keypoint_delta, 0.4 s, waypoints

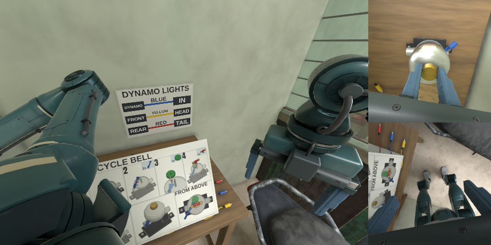R 194 252 168, 0 100 0, 79 0 -62, 110. L -488 423 191, 0 100 0, -99 -1 -17, 26. Base. Camera 589, 0 51 86, 100 0 0

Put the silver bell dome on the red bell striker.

R500500500 L500509500525500504475499495 B500500500
